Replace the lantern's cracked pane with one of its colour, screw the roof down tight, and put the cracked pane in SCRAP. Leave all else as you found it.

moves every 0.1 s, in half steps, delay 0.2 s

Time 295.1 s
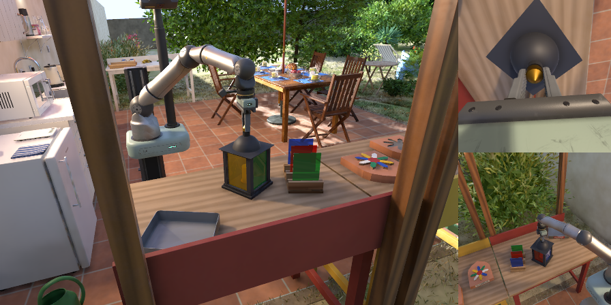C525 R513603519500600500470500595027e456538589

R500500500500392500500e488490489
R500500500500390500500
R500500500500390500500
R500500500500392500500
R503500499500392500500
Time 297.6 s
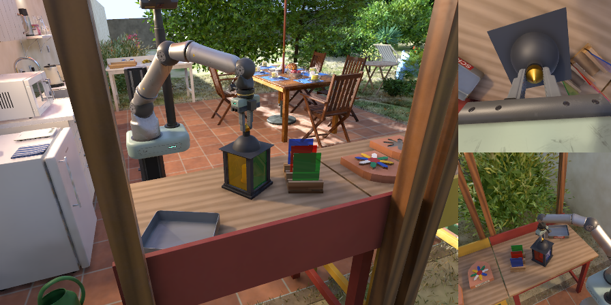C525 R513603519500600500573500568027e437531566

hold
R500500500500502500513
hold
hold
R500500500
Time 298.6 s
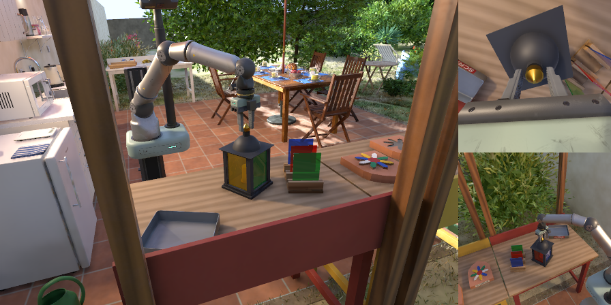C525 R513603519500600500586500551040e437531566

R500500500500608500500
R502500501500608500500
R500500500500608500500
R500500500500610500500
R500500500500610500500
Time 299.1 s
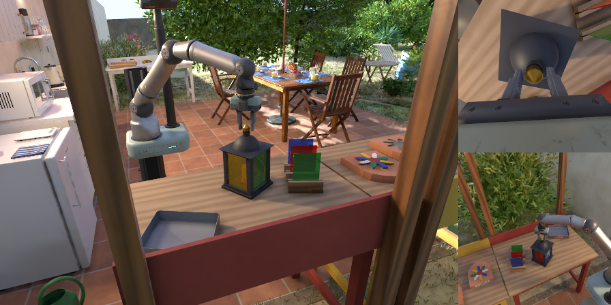C525 R513603519500600500588500452040e440531571

R500500500502608501500
R500500500500608500500e517502520
R500500500500608500500
R500500500500608500500
R499502497500608500500
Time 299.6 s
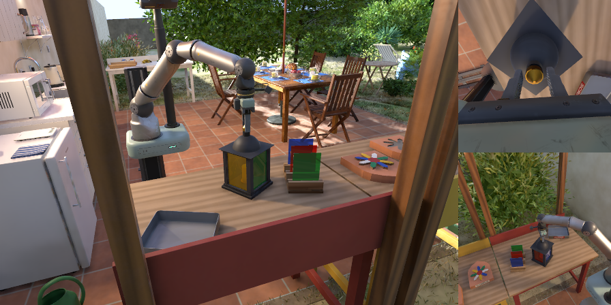C525 R513602519500600500502500400040e444531576

R500500500500608500500
R501500503500608500500e516506522
R500500500500608500500
R500500500501608498500
R498500499501608498500
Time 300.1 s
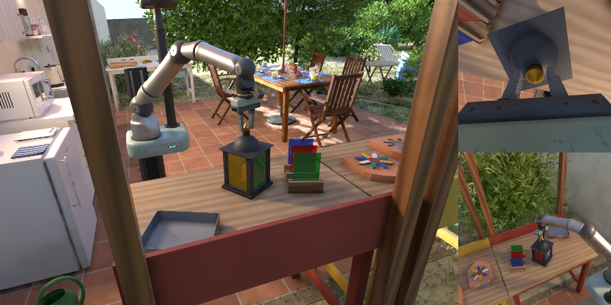C525 R513602519500600500421500439040e448532581

R500500500500610500500
R500502500500608500500e520514519
R500500500500608500500
R500500500500608500500
R500500500500608500500
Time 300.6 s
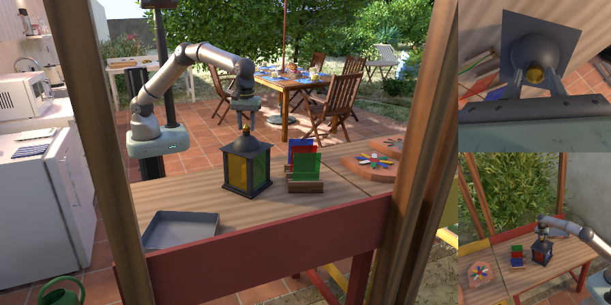C525 R513603518500600500408500538040e452535585

R500500500500608500500
R500500500500608500500
R500500500500608500500e519516516
R500500500500608500500
R502502501500608500500
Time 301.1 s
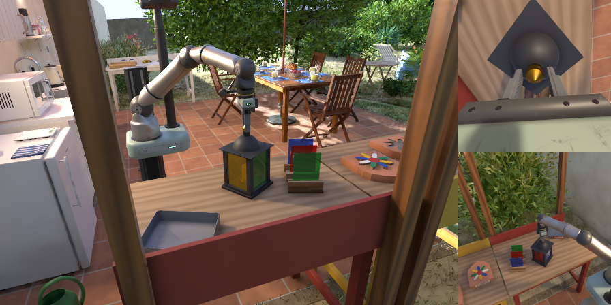C525 R513602519500600500497500600040e456538589

R500500500500600500500
R500500500500562500500
R500500500500522500500
hold
R500500500500500500460
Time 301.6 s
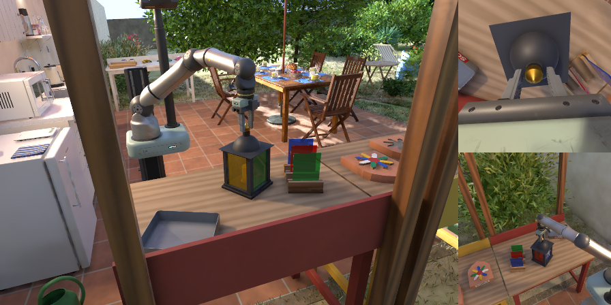C525 R513602519500600500570500572040e460542592

hold
hold
hold
R500500500500492500500
R500500500500452500500
R500500500500412500500e489488495
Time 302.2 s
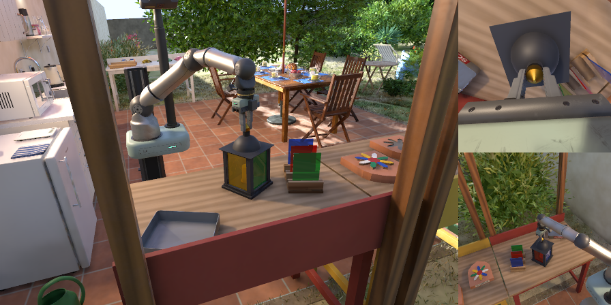C525 R513603519499600500570500571027e460542592

R500500500500396500500
R500500500500392500500
R500500500500390500500
R500500500500390500500
R500500500500392500500e488490489
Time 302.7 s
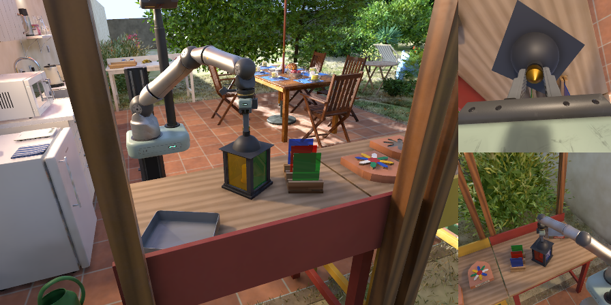C525 R513603519500600500501500600027e457538590

R500500500500392500500
R500500500500392500500
R500500500500392500500
R501500498500392500500
R501500498500390500500
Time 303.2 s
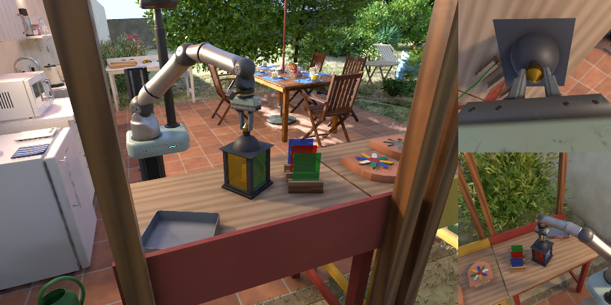C525 R513602519500600500419500559027e453535586

R501500498500390500500e488494487
R501500498500392500500
R503500499500392500500
R503500499500392500500
R503500499500392500500
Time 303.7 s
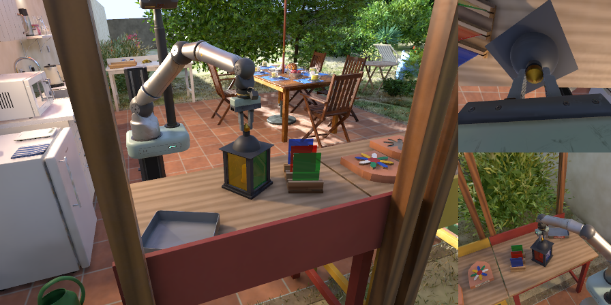C525 R513602519500600500413500451027e448533581

R503500499500392500500
R503500499500392500500
R503500499500390500500e490498488
R503500499500390500500
R502500501500392500500
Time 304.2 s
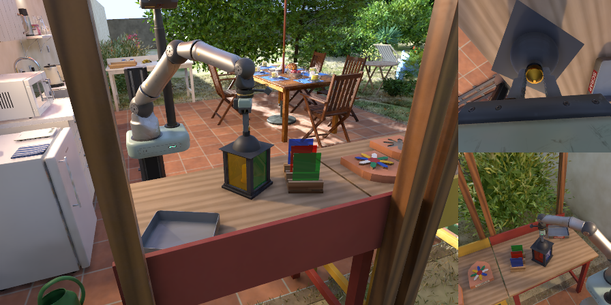C525 R513602519500600500499500400027e444531576

R502500501500392500500
R502500501500392500500
R502500501500392500500
R502500501500392500500
R502500501500392500500
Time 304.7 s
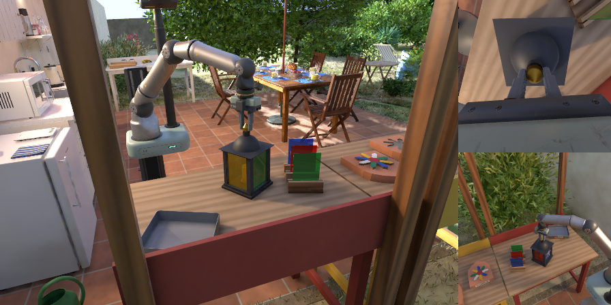C525 R513602519500600500586500449027e441531572

R502500501500392500500e490502488
R502500501500390500500
R502500501500398500500
R500500500500438500500
R500500500500478500500
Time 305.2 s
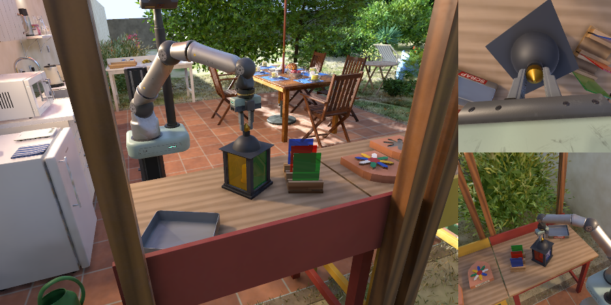C525 R513602519500600500587501549027e438531567

hold
hold
R500500500500502500513
hold
hold
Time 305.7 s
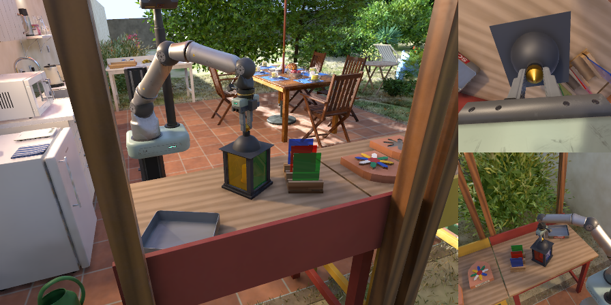C525 R513602519500600500570500571027e437531566

hold
R500500500500508500500
R500500500500546500500
R500500500500586500500
R500500500500604500500
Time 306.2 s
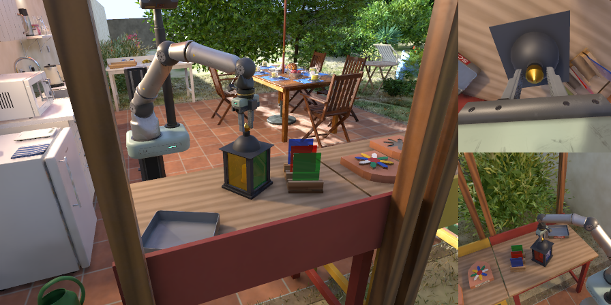C525 R513602519500600500572500569040e437531566

R500500500500608500500e513498522
R500498500500610500500
R502498501500610500500
R500500500500608500500
R500502500500608500500
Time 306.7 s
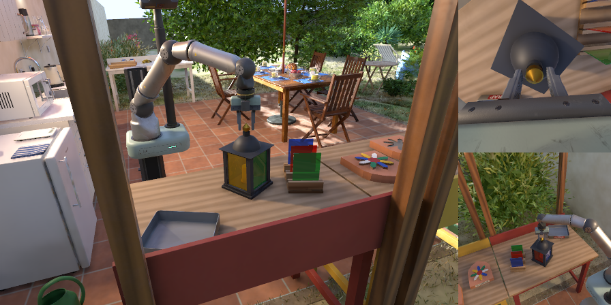C525 R513602519500600500598500481040e440531570

R500500500500608500500
R500500500500608500500e514502521
R500500500500608500500
R500500500500608500500
R500500500500608500500
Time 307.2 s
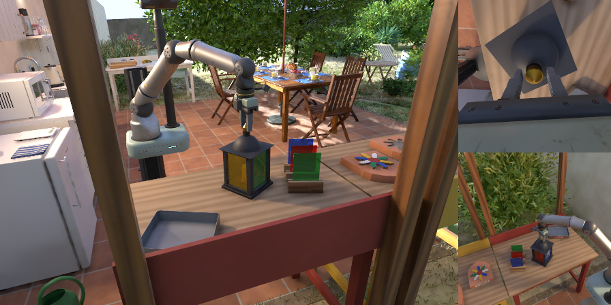C525 R513602518500600500533500406040e443531575

R500500500500608500500
R500502500500608500500e517506520
R500502500501608498500
R499500502501608498500
R498498499502608501500
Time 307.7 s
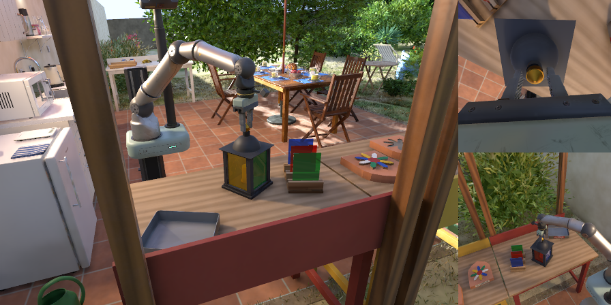C525 R513602518500600500435500424040e447532580

R500500500502610501500
R502502501500608500500
R500500500500608500500e519510521
R500500500500608500500
R500500500500608500500
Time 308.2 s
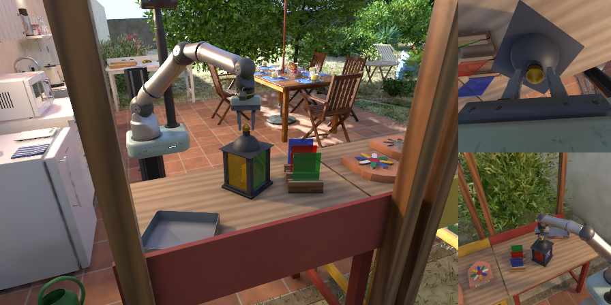C525 R513602519500600500402500518040e451534584

R498500499500608500500
R500500500500610500500
R502502501500608500500
R500500500500608500500e519518516
R498500499500608500500
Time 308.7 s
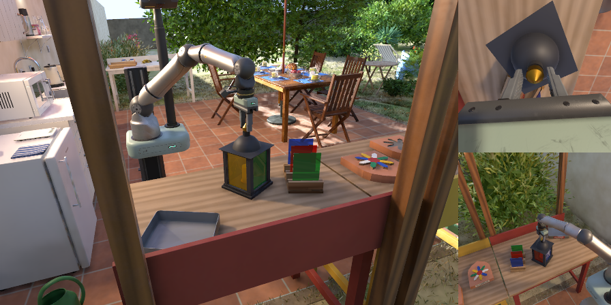C525 R513602519500600500467500594040e455537588

R502500501500608500500
R500500500500600500500
R500500500500562500500
hold
R500500500500502500500
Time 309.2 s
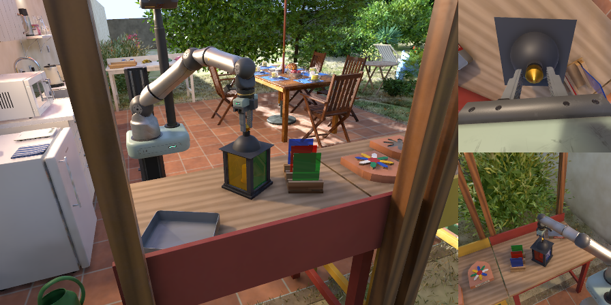C525 R513602519500600500563500578040e460541592

R500500500500500500460
hold
hold
hold
R500500500500492500500
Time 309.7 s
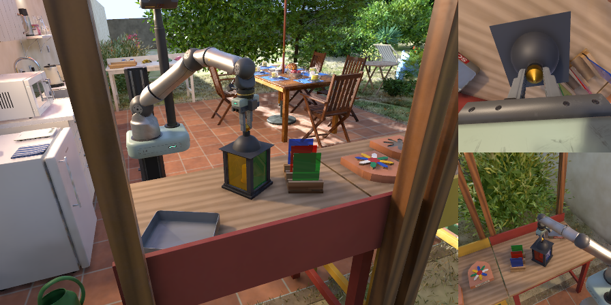C525 R513602519500600500570500571027e460541592

R500500500500456500500
R500500500500418500500
R500500500500402500500e490490493
R500500500500400500500
R500500500500400500500
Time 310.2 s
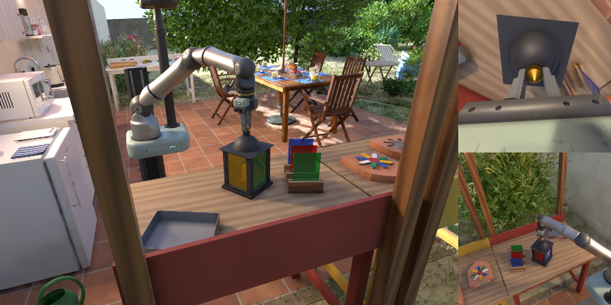C525 R513602519500600500543500590027e458540591

R500500500500400500500
R500500500500400500500
R500500500500398500500
R500500500500398500500
R500500500500398500500e489492490
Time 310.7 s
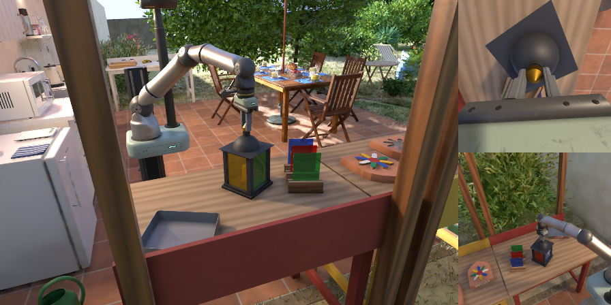C525 R513602519500600500450500587027e455536587

R501500498498400499500
R501500498498400499500
R501500498500398500500
R501500498500398500500
R503500499498400499500
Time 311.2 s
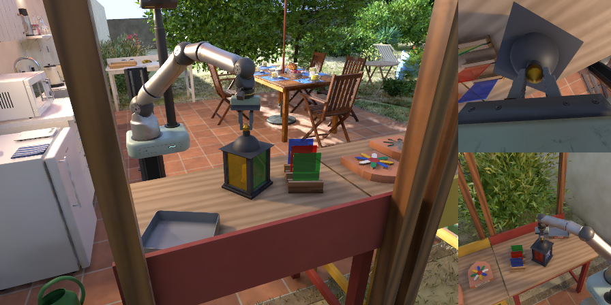C525 R513602519500600500400500507027e451534584

R503500499500400500500
R503500499500398500500e490496488
R503500499501398498500
R503500499501400498500
R503500499500406500500
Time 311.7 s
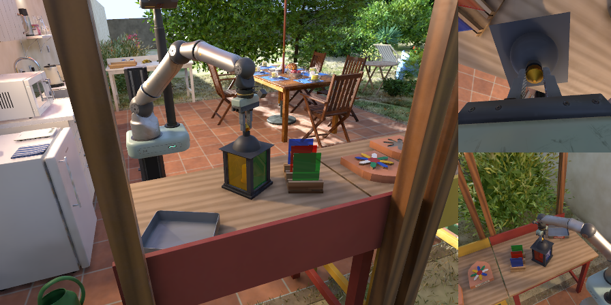C525 R513602519500600500438500421027e447532579

R502496501500442500500
R502494501501480498500
hold
hold
hold
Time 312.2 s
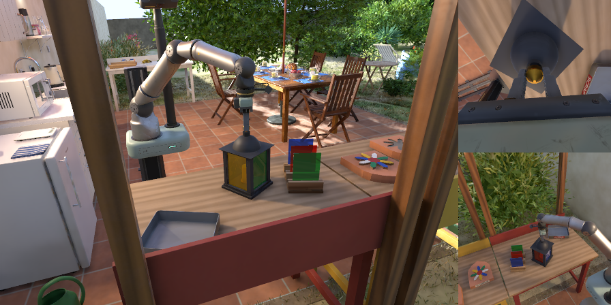C525 R513602519500600500499500400027e444531576

R500488500
R502478501
R510480512
R520492523
R531504540500502500500
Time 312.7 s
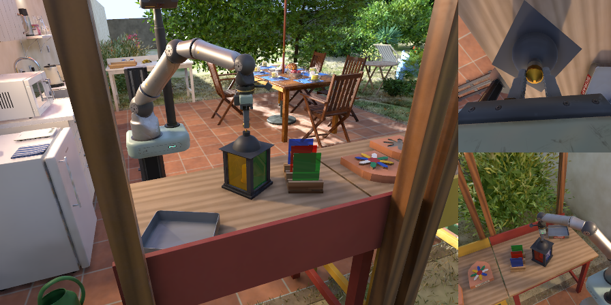C525 R513599519500600501499501400027e444531576

R540518554500504500500
R544534563500508500500
R544548567500510500500
R541562565500512500500e529516535
R536572558500512500500
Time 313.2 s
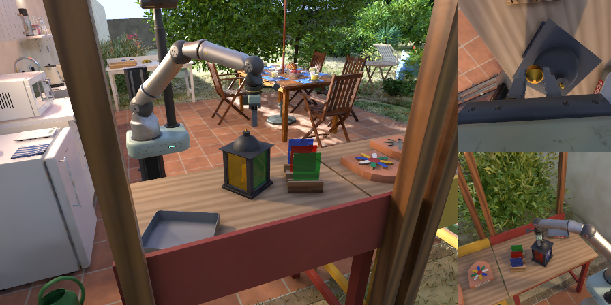C525 R522602531500600500495500400027e448532581

R530580551500512500500
R525584544500514500500
R519590539500514500500
R518594531500512500500
R513596527501512498500
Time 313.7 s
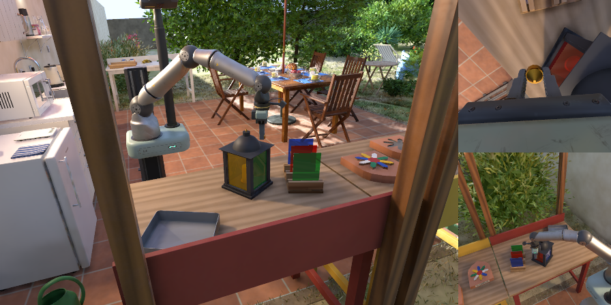C525 R532625547500600500482500402027e456538589

R511596523501512498500
R506592519500510500500
R506588514498508499500
R504574509498506499500e523538507
R502556505
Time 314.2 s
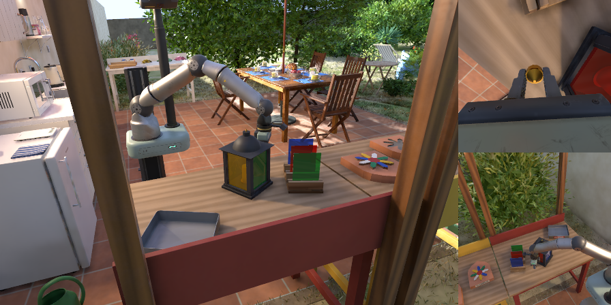C525 R535652554500600500471500404027e464548590

R501538503
R498526499
R498516499
R500510500
R500504500
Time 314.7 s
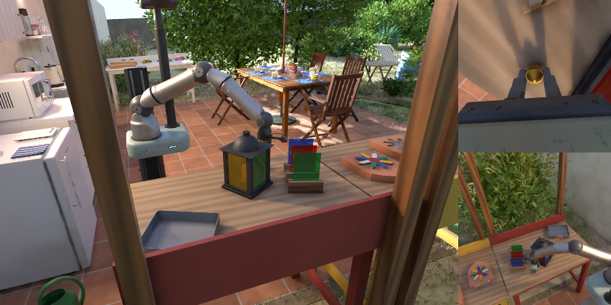C525 R535665555500600500469500405027e468556590

hold
hold
R500502500500500500523
hold
hold
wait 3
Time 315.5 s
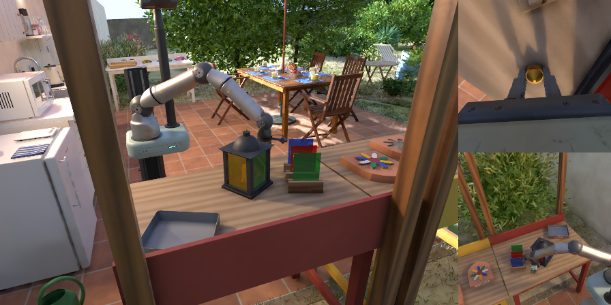C525 R536666555500600500469500405038e469557590

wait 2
R500478500
R500454500
R497434501
R497422501
R495410502
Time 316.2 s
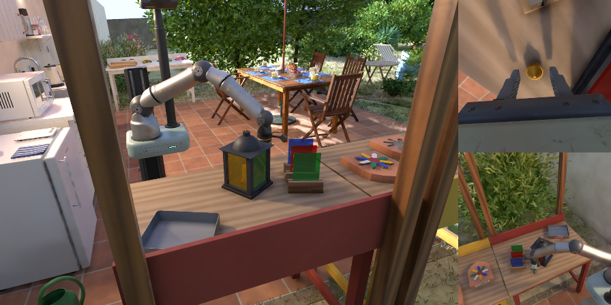C525 R536662555500600500469500405050e468554591

R487404503502500501503
R481402502
R477404497e465450516
R471406490
R467410486
